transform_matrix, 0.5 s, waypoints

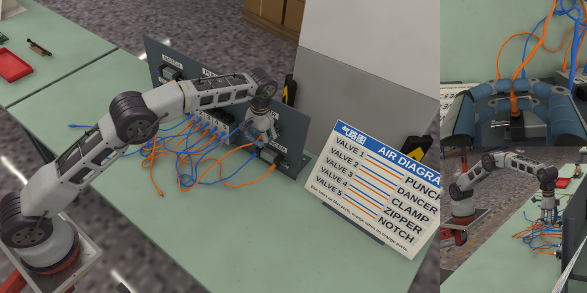R 968 -298 217, 4 0 -100, 8 100 0, 0, tips 18 -9 130, 18 7 129, -18 11 131, -18 -11 131. Base. Camera 279 -740 1089, 50 45 -74, 65 -76 -2
matrix: -0.996 0.081 0.043 0.968 0.081 0.997 0.000 -0.298 -0.043 0.003 -0.999 0.217; gripper: 0.000; thumb: 0.018 -0.009 0.130; index: 0.018 0.007 0.129; middle: -0.018 0.011 0.131; ring: -0.018 -0.011 0.131
base: 0.000 0.000 0.000

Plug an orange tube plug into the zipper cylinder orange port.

matrix: -0.996 0.080 0.046 0.980 0.080 0.997 -0.001 -0.298 -0.045 0.003 -0.999 0.217; thumb: 0.018 0.005 0.120; index: 0.018 -0.014 0.114; middle: -0.018 -0.015 0.113; ring: -0.018 0.015 0.112
